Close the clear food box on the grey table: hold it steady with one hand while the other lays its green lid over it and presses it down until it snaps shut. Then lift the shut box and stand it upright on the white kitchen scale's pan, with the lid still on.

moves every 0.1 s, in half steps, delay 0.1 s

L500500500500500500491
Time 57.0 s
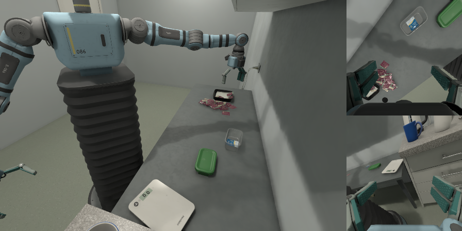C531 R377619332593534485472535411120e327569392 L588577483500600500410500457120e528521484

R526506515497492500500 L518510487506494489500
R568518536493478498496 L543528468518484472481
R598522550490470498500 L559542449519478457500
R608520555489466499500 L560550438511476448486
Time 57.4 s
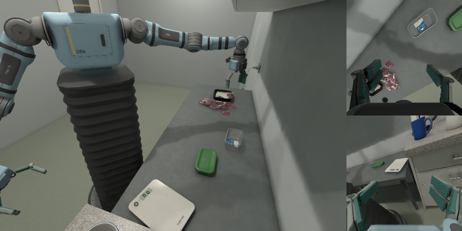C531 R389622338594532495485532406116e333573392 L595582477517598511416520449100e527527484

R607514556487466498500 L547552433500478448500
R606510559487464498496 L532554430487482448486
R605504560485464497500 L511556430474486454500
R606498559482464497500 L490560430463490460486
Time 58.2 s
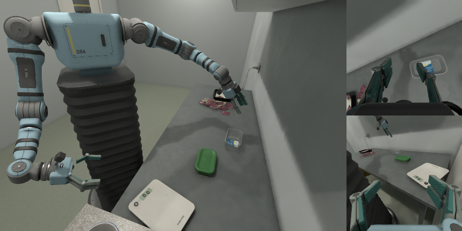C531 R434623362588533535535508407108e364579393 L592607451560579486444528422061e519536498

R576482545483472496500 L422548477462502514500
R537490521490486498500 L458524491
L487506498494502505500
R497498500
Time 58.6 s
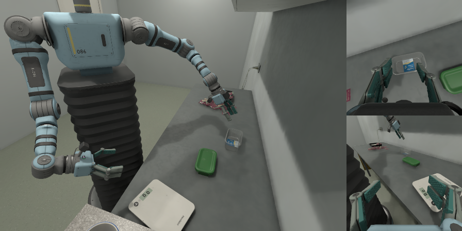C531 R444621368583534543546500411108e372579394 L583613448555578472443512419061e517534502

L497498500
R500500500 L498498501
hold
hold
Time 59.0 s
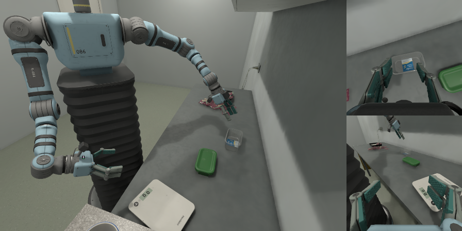C531 R443621368583534543546500411108e372579394 L582613448555579471442511419061e518534502

R500504500 L500504500
R500516500e500516500 L500516500e500518500
R499532498e500534500 L500532500e500534500
R499550498e500546497 L500550500e497554500
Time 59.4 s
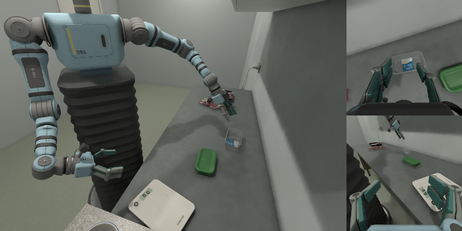C531 R443624368583534543546500411108e372582394 L582617448554579471442511419061e517538502

R500552500e502544496 L502554499e494562500
R500548500e502542499 L500548500e497552500
R500542500e500542500 L500540500e500542500
R500536500e498542501 L500536500e503536500
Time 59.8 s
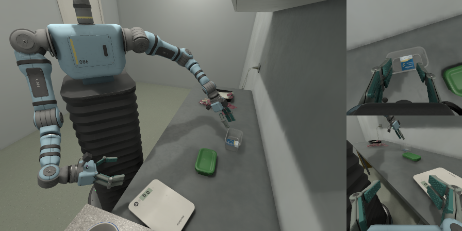C531 R443635368583534543546500411108e373590393 L582627448554579471442511419061e516549502

R500540500e500544500 L499540498e500542500
R500540500e500544500 L499540498e502540499
R500534500e498546504 L500532500e507528499
R500516500e497534505 L500516500e510506499
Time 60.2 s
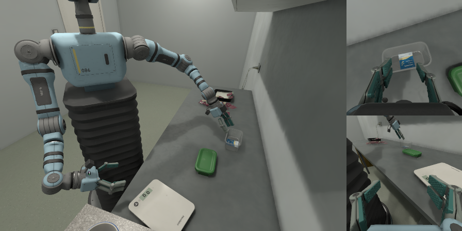C531 R444643368583534543546500411108e372600394 L582635448555579471442511419061e517557502

L500504500
hold
hold
hold
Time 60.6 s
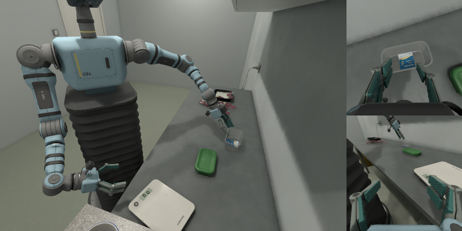C531 R444643368583534543546500411108e372602394 L582636448554579471442511419061e518556502

L518524493502496499500
L534546484
L534558476498496501500
L531554478
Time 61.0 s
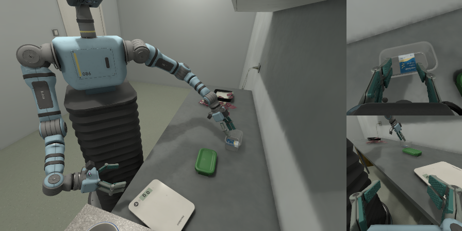C531 R444643368583534543546500411108e372602394 L588643446555579473444511418061e513572495

L524542485
L512528492500498497500
L496516501500496497500
L481506509502494499500
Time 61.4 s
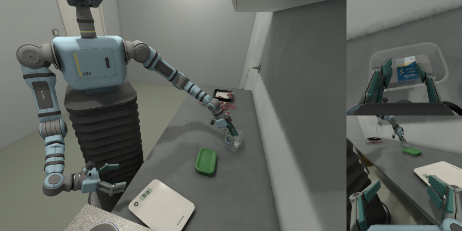C531 R443643368583534543546500411108e372602394 L590649443556579473445511417061e512579487

L465502514500488500500
L455502518500486500500
L448502519500484500500
L446500517500482500500
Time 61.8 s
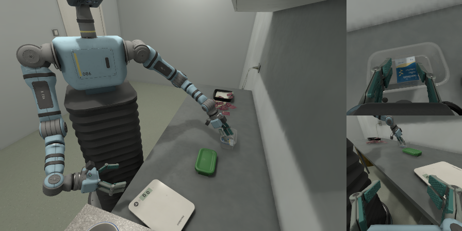C531 R444643368583534543546500411108e372601394 L582650447558579479453511412061e509577496

L445500516500482500500
L444500514500482500500
L442502513501482502500
L444502511500482503500
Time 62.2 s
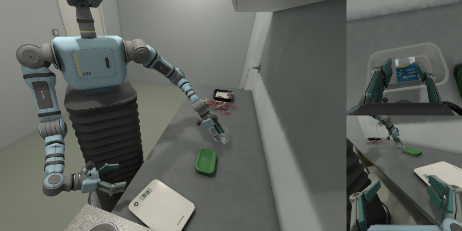C531 R444643368583534543546500411108e372601394 L570650450561578487466511407061e506576502

L445502510500484503500
L444500509500484500500
L451500505500486500500
L460502503500488500500
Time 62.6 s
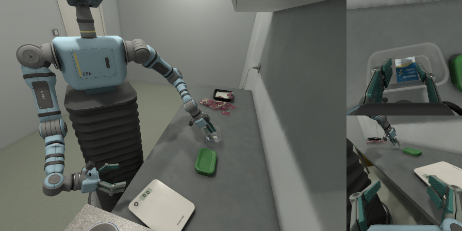C531 R444643368583534543546500411108e372601394 L560650452562578493475511404061e503577504

L477502501501492502500
hold
hold
hold
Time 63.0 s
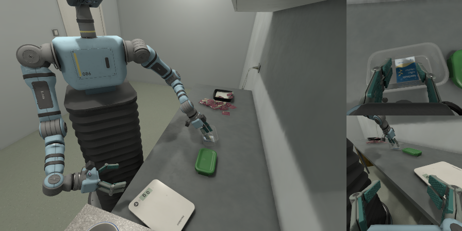C531 R443643368583534543546500411108e372601394 L556650452562579496480511403061e500579505

L496478501
L489454502
L480440501
L474438501503502503506
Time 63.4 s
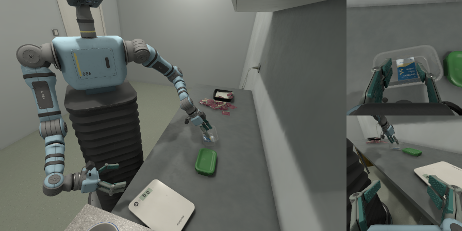C531 R443643368583534543546500411108e372601394 L554642452562579496480511403061e506571507

L479450503512510514500
L487470503524518524513
L495488504532522534500
L501496504534524537506
